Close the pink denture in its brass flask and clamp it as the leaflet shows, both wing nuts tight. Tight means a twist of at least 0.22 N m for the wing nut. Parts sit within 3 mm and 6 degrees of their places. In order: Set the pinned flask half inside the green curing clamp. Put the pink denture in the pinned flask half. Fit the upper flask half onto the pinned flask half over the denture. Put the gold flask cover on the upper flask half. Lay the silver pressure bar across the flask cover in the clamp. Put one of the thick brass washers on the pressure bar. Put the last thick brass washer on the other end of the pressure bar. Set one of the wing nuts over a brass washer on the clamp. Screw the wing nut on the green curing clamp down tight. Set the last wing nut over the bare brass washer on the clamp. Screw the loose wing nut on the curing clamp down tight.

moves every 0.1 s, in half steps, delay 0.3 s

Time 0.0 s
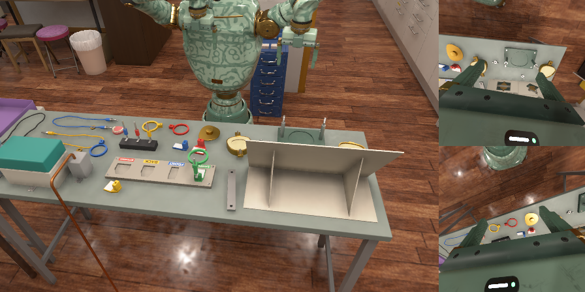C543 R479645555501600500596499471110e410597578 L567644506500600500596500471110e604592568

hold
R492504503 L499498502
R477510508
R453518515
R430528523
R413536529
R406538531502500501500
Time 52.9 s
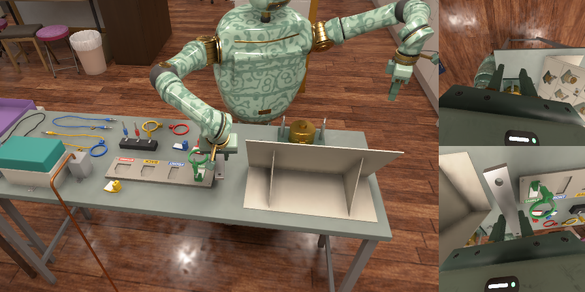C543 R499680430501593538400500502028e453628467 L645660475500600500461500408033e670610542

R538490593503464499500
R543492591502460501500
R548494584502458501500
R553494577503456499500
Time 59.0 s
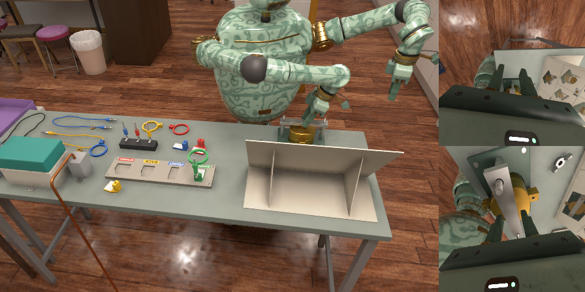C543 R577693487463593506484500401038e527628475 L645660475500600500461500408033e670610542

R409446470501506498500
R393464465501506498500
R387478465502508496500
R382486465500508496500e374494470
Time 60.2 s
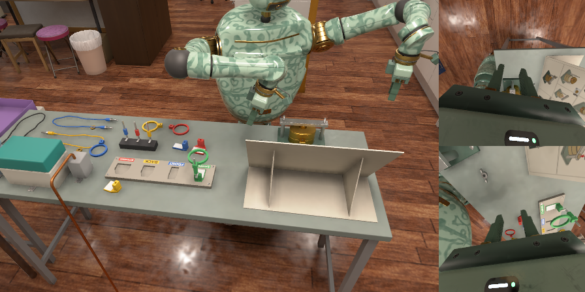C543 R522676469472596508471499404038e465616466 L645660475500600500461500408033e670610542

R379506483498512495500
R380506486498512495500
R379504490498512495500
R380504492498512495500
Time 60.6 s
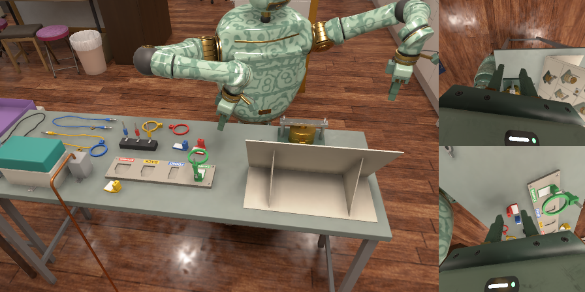C543 R496677464476597509464500407038e439618477 L645660475500600500461500408033e670610542

R379506496497512497500
R378506498497512497500
R378506502497512497500
R379506505497512497500
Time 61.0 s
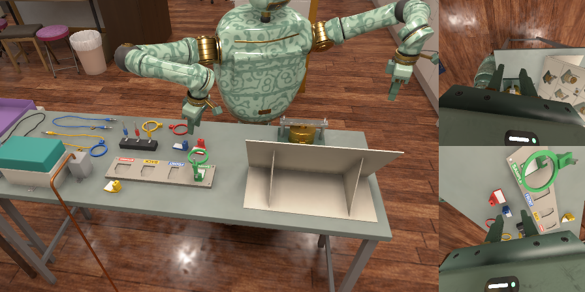C543 R471678461482598509456500410038e419625495 L645660475500600500461500408033e670610542

R379506507497510497500
R379506511497510497500
R377506515497512497500e486540568 Le500500500
R376506519497512497500e488518562
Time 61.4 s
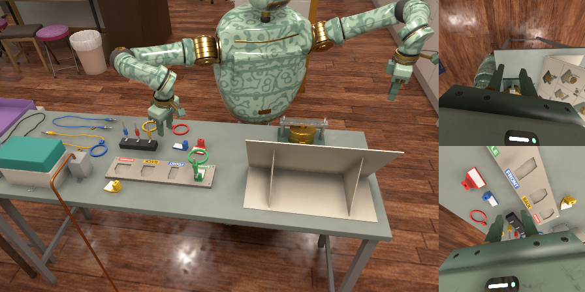C543 R445679461487599508448500415038e408637514 L645660475500600500461500408033e670610542

R377504521497512497500e492502557 Le500500500
R376504523496512498500e494492552 Le500500500
R377508526496510498500e497482544 Le500500500
R377510528496510498500e499478539
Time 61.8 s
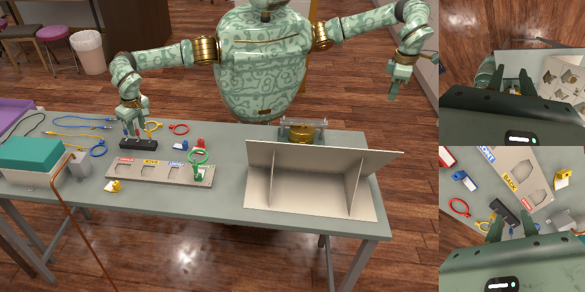C543 R419680464492600506441500419038e405646528 L645659475500600500461500408033e670610542

R378514528496510498500
R380520531496508498500
R384530531498508499500
R388540532498508499500
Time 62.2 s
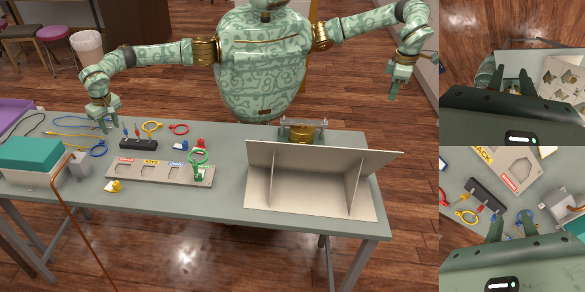C543 R393682469496600504435500424038e404643537 L645660475500600500461500408033e670610542

R396554529498506499500e501512481
R404568528497506501500
R426578522497506501500
R450580516497504501500
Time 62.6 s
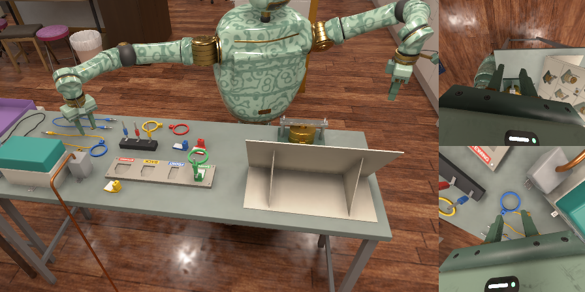C543 R369688475499600502430501428038e404642537 L645660475500600500461500408033e670610542

R473564508
R487546506
R494524504
hold
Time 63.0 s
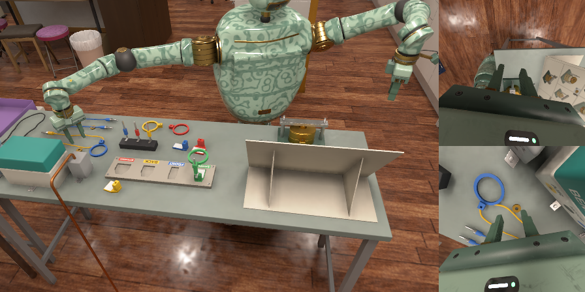C543 R353704479500600500428500431038e404645531 L645660475500600500461500408033e670610542

hold
R500500500
hold
hold
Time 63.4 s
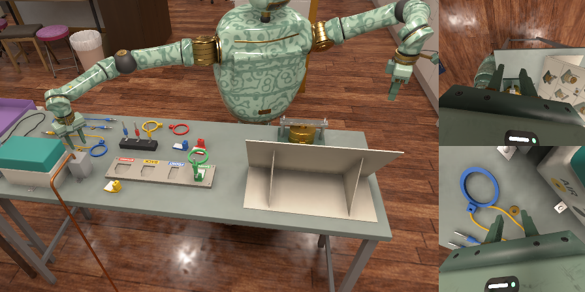C543 R351711480500600500428500431038e404646529 L645660475500600500461500408033e670610542

hold
R499508497501500498500
R496516494
R494522493
R497524497
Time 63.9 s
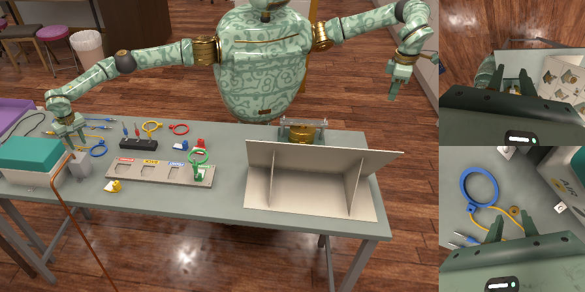C543 R351711480499600500428499431038e404646529 L645660475500600500461500408033e670610542

R498518499
R498510499
hold
R499502502
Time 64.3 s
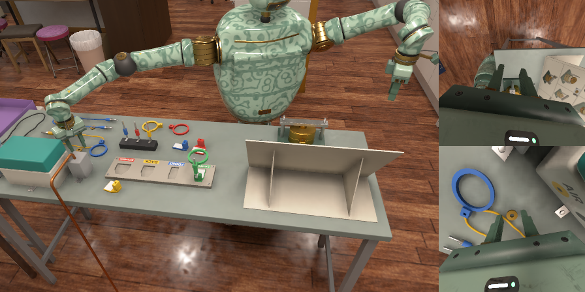C543 R351715479500600500428500431038e405646524 L645660475500600500461500408033e670610542

hold
R499502502500502500463
hold
hold
hold
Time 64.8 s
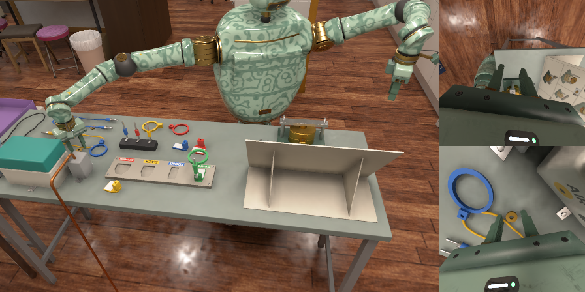C543 R351717478500600500428500431037e405646523 L645660475500600500461500408033e670610542

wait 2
R502480501
R507454499
R519426495500498500500
R533408488
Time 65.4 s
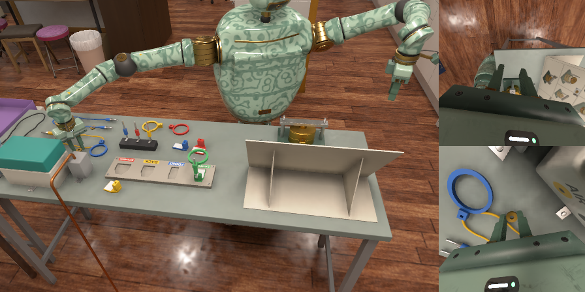C543 R350717478500600500427500431023e405646523 L645660475500600500461500408033e670610542

R556404479
R578414471e497496533
R596430466e499502523
R606446461501498498500e500502511
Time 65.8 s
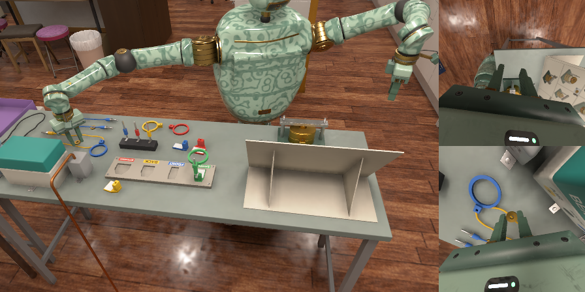C543 R354702477500600500428500431023e404644530 L645660475500600500461500408033e670610542

R612462463
R619472462501498498500
R621482463499498497500
R625486464499498497500
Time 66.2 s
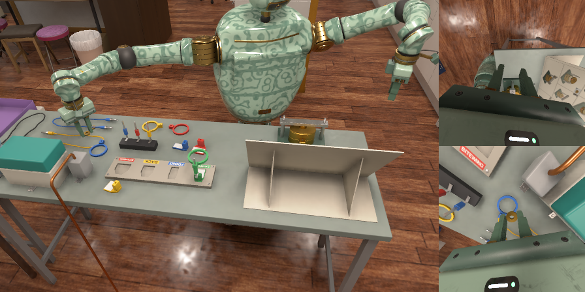C543 R373687470499600500428499430023e404644535 L645660475500600500461500408033e670610542

R622492470501496498500
R623496472e502500464
R626498478501498498500e503500460
R629496481499498497500
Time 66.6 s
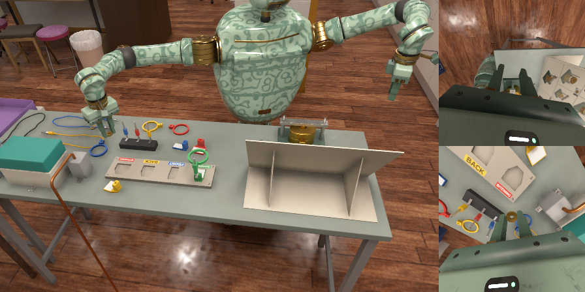C543 R399682462500600500429499430023e404643533 L645660475500600500461500408033e670610542

R627496485499496497500
R627498489501496498500
R627498495
R627498500501498498500e520482435
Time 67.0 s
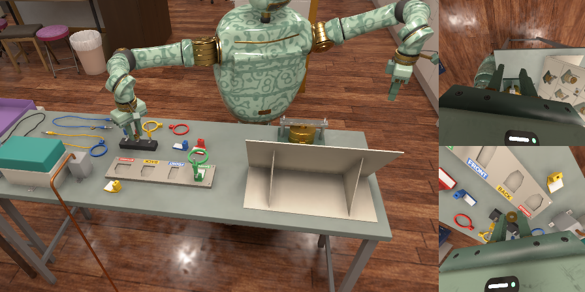C543 R425682457500600500430500428023e405642525 L645660475500600500461500408033e670611542

R627496506499496497500e524478430
R627496512499496497500e534478427
R625498516e540480423
R625498521501498498500
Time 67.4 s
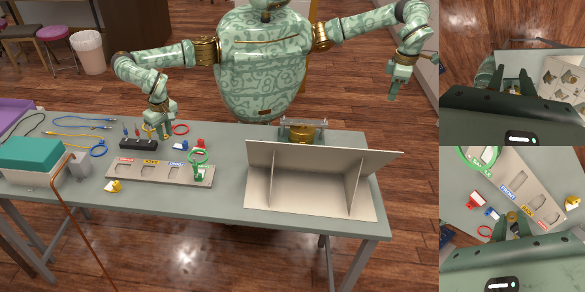C543 R452681455500600500432500427023e408639512 L645660475500600500461500408033e670610542

R625496527501496498500
R623496532501496498500
R621498536
R622498541501498498500
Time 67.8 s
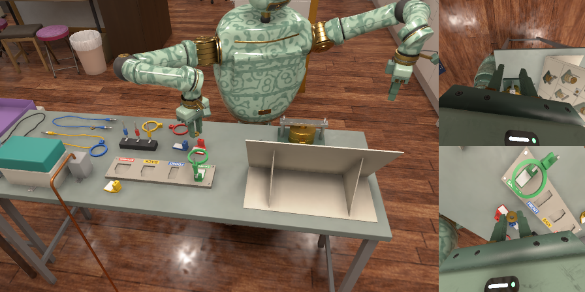C543 R479681458500600500434500425023e417635495 L645660475500600500461500408033e670611542

R622498545501496498500
R620498549
R618500550
R617500552501498498500
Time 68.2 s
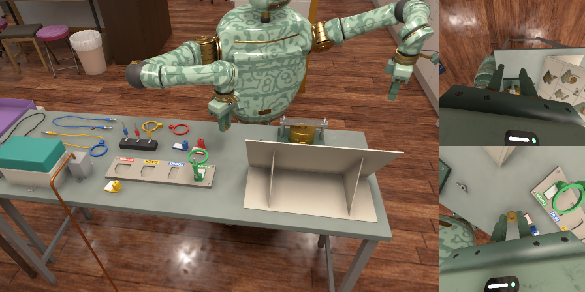C543 R505680466500600500435500424023e434633477 L645660475500600500461500408033e670611542

R616502554
R614504555499498497500
R605506551
R590508545
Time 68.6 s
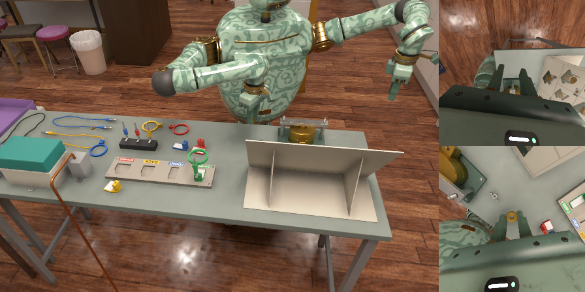C543 R531680476500600500437501423023e459632464 L645660475500600500461500408033e670611542

R567512536
R544514524500498500500
R523510513
hold
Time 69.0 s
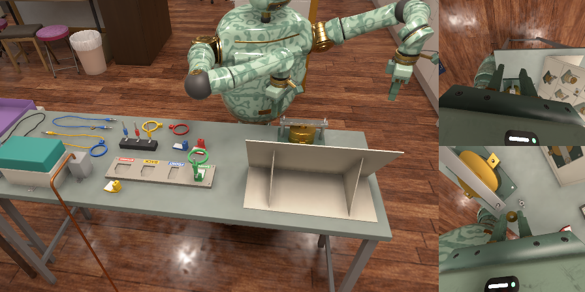C543 R553682487501600500437501422023e484633461 L645660475500600500461500408033e670611542

hold
hold
hold
hold
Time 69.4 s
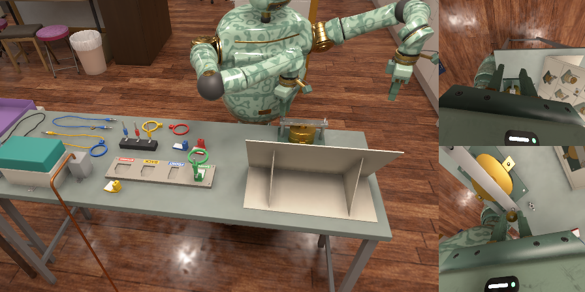C543 R559684490501600500438501422023e492634461 L645660475500600500461500408033e670611542

hold
R500500500
R501500498
R501504498
R499506497
R499508497
R500508500
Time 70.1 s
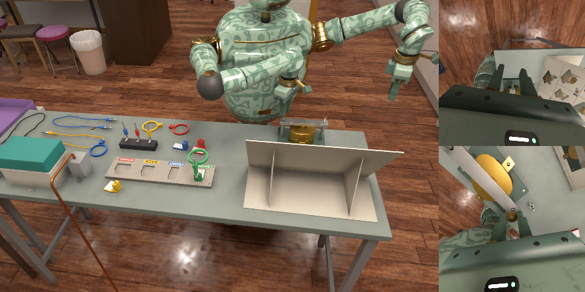C543 R559684490501600500438501422023e492634461 L645660475500600500461500408033e670611542

R500510500
R499510502
R499510502
R500510500
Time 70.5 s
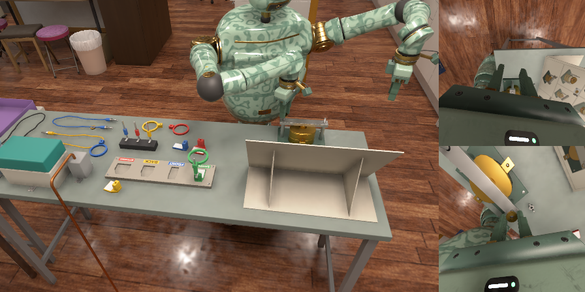C543 R559686489501600500438501422023e491635461 L645660475500600500461500408033e670611542

R500510500
R500510500
R499508502
R499508502
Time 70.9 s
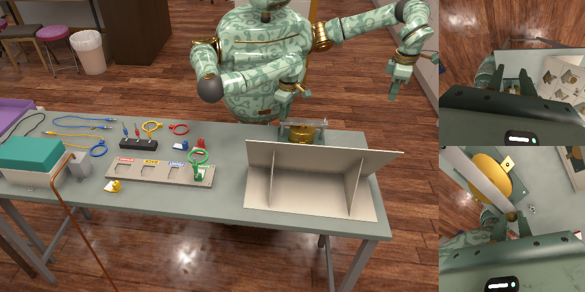C543 R559688489501600500438501422023e491637461 L645660475500600500461500408033e670611542

R499508502
hold
R499502502
hold
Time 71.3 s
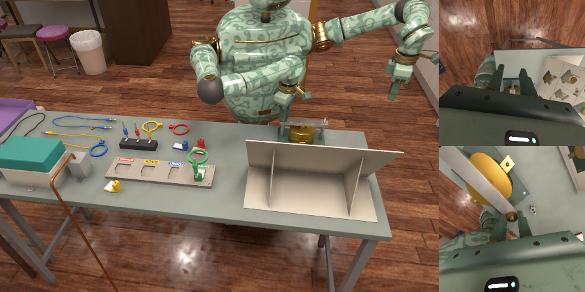C543 R559690489501600500438501422023e491638461 L645660475500600500461500408033e670611542

hold
R500500500500500500510
R500500500500500500509
hold
hold
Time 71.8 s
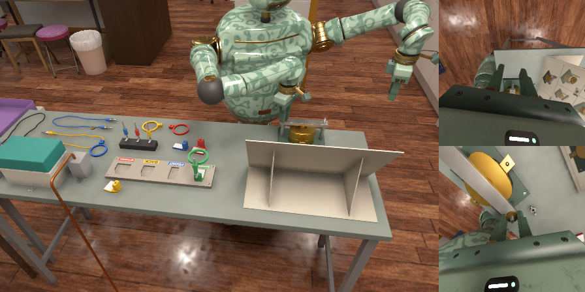C543 R559691489501600500438501422023e491638461 L645660475500600500461500408033e670611542

R499488502
R497468501
R486446497
R463428489
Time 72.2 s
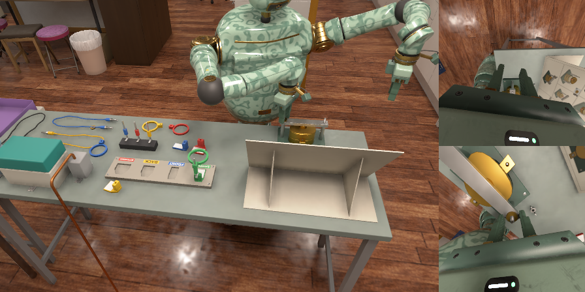C543 R559691489501600500438501422032e491638461 L645660475500600500461500408033e670611542

R432432481500498500500e428466501
R405450472500496500500
R390470468502496501500
R384482468502496501500
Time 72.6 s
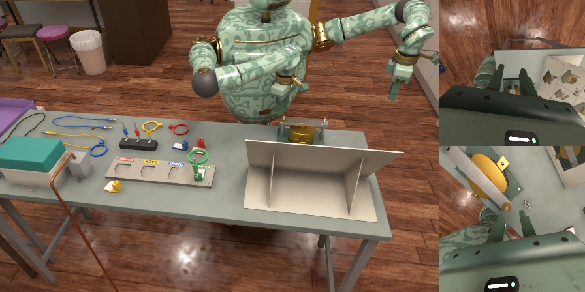C543 R554678487501600500438501421032e487632461 L645660475500600500461500408033e670611542

R381490469500496500500
R379494473500494500500
R379500475501494503500
R380504477501494503500
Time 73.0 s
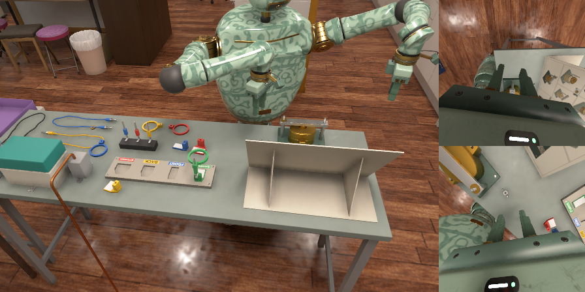C543 R530673480502600500441501420032e463628464 L645660475500600500461500408033e670611542

R379506479501494503500
R378506483499494502500
R378508487499494502500
R379508490502494501500
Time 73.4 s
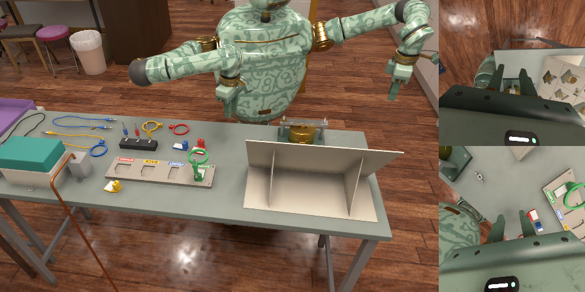C543 R505673475502600500444501417032e435629477 L645660475500600500461500408033e670611542

R379508494502492501503
R377508500499492502500
R377508504499492502500
R377508511499492502500
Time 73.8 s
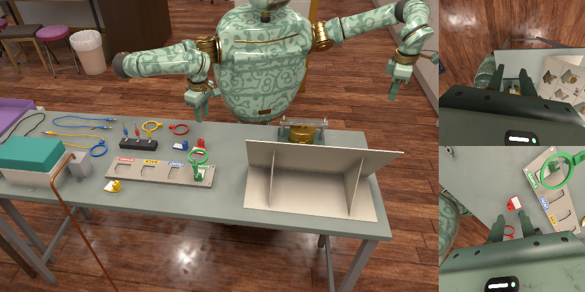C543 R478674471502600501448502415032e415634499 L645660475500600500461500408033e670611542

R379510516501492503500
R380510520501494503500
R380508525499494502500e494520590
R380508531499492502503e500516584
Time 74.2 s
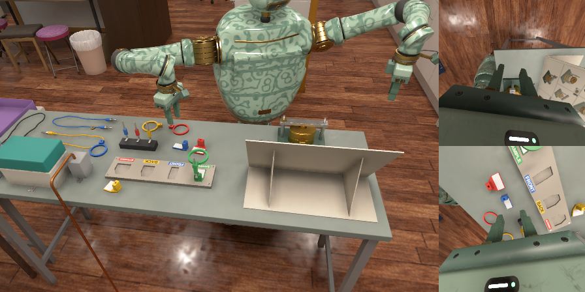C543 R452676473502600500453501412035e405641522 L645660475500600500461500408033e670611542

R379508537501492503500
R379508542501494503500
R382508545501494503500
R385510549501494503500e512492561
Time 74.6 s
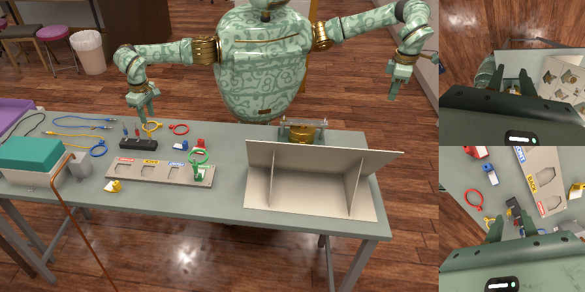C543 R427677478502600500458501409038e404646542 L645659475500600500461500408033e670610542

R386510553501494503500e512494550
R388512554499494502500e511492541
R390516559499494502500e511490537
R394524560501494503500e508496527
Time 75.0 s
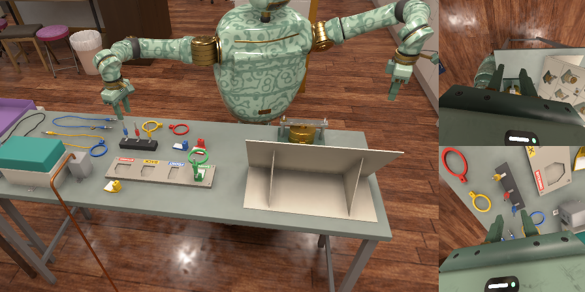C543 R402679488502600500462501407038e406644557 L645660475500600500461500408033e670611542

R395530561501494503500
R395538561501494503500
R402550560
R410564556501496503500e500522496
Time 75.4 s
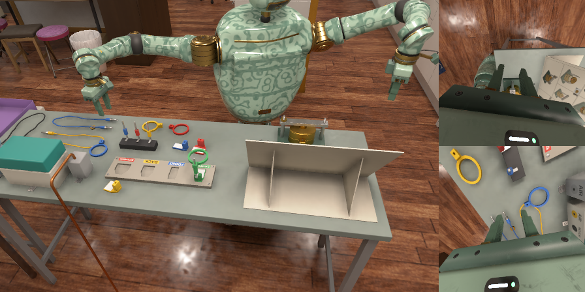C543 R379683500502600500467500406038e408643564 L645659475500600500461500408033e670610542

R427574548501496503500e499536491
R445582534501496503500
R466576521
R485558511
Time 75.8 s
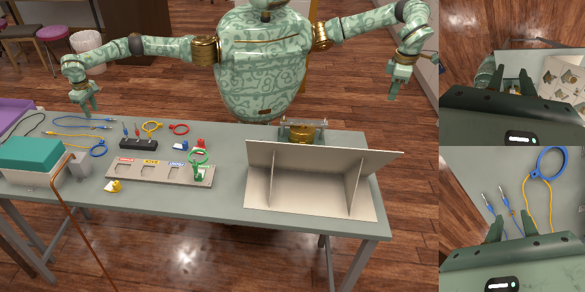C543 R360695512502600500470500405038e408644565 L645660475500600500461500408033e670610542

R493536506
R498516504
hold
hold
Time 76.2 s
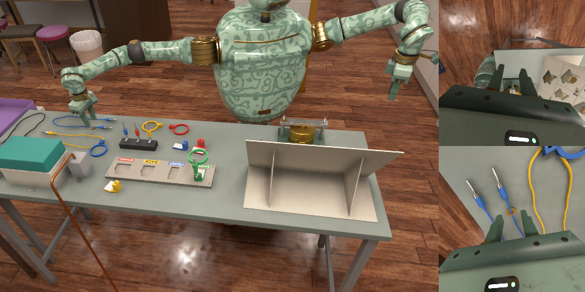C543 R353709515501600500471500404038e408651563 L645660475500600500461500408033e670611542

hold
hold
R499496502500512500500
R500490500500528500500
R498486499500550500500e501508498
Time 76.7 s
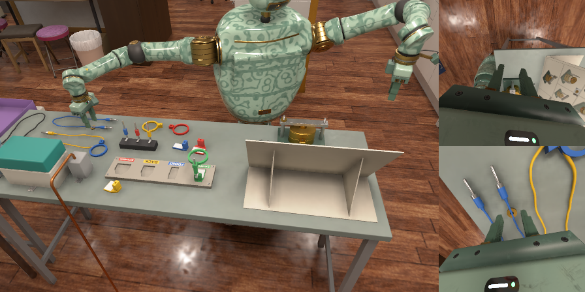C543 R353711515500600500471500404038e408652563 L645660475500600500461500408033e670611542

R499484497499570502500e501516498
R497486497499584502500e501510498
R498490495502590501500e499508493
R499498493502592501500e496506490
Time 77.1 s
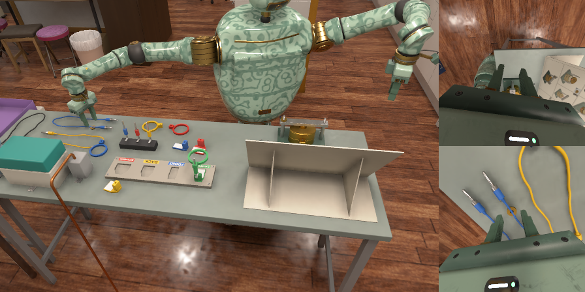C543 R353708515501600500446500416038e408652563 L645659475500600500461500408033e670610542

R499508493501590503500
R498514495499582502500
R498514499499570502500e499506497
R500512500500552500500
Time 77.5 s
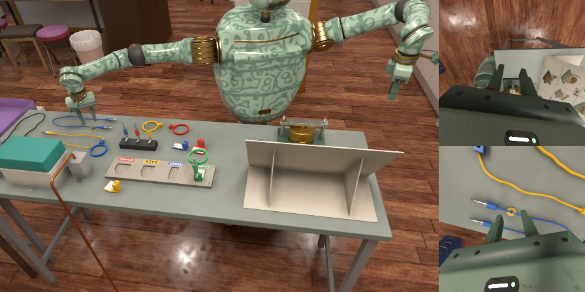C543 R353707514500600500405500468038e408654561 L645660475500600500461500408033e670610542

R500508500500532500500
R500504500500516500500
hold
hold
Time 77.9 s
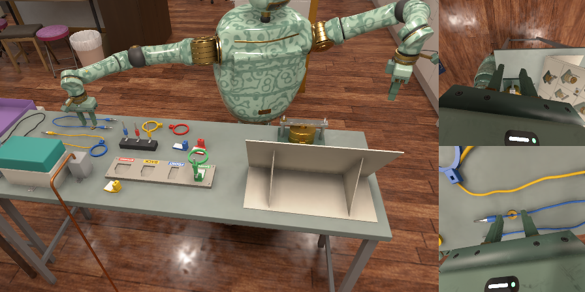C543 R352710514500600500401500514038e408656561 L645660475500600500461500408033e670611542

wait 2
R502508501
R502516501
R501522503
R501524503
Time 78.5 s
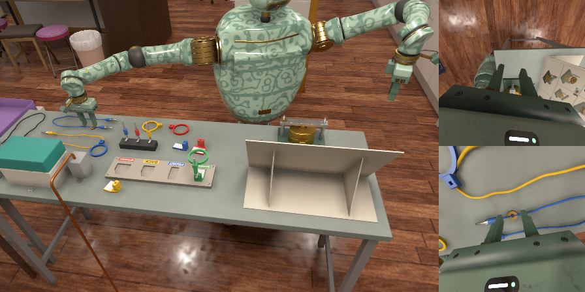C543 R352711514500600500402500518038e408656560 L645660475500600500461500408033e670610542

R500518500
R500510500
hold
hold
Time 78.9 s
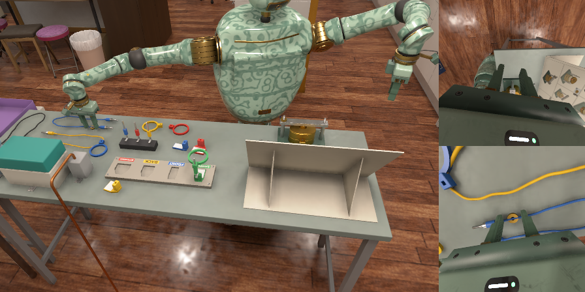C543 R353715514500600500402500518038e409658560 L645660475500600500461500408033e670610542

R500500500500500500462
hold
hold
hold
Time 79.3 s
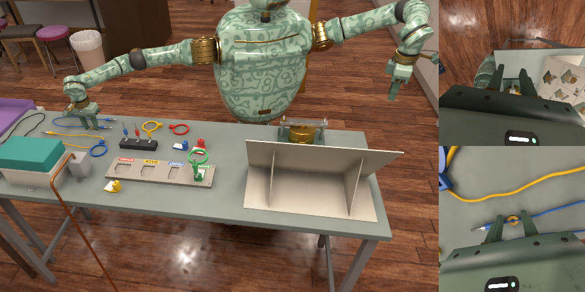C543 R353716514500600500402500518038e409659560 L645660475500600500461500408033e670610542

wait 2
R500500496
R499500491
R498500484
R496500479
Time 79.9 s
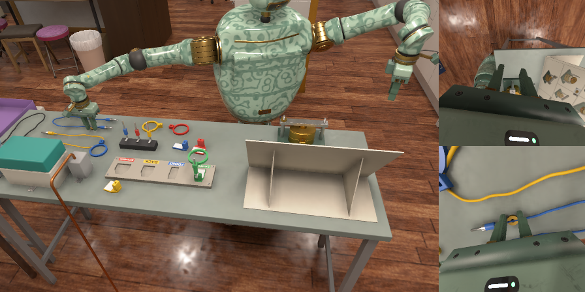C543 R353716514500600500402500518023e409659560 L645660475500600500461500408033e670610542

R496498479
R496494483
R498476488e500498494
R502454494e500486504
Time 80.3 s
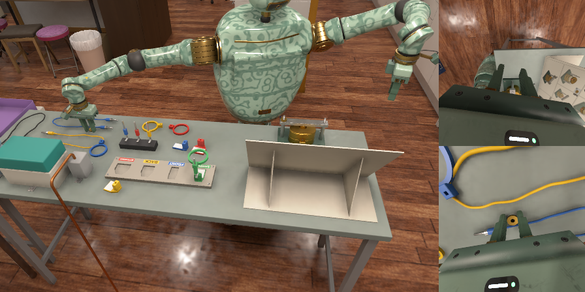C543 R352716510500600500402500518023e408658557 L645660475500600500461500408033e670610542

R514428493e497468512
R529408486e497452518 Le500500500
R554404474e497448518
R573416463
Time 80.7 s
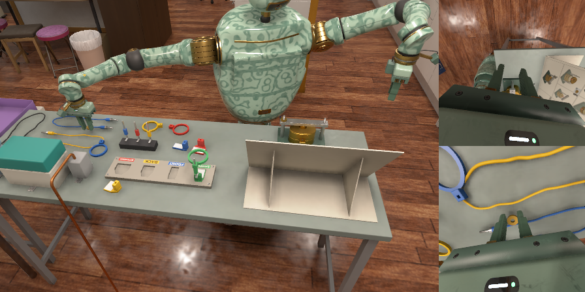C543 R352709508500600500402500518023e407657555 L645660475500600500461500408033e670610542

R590432454500500500500
R598448451
R605462450
R610472447
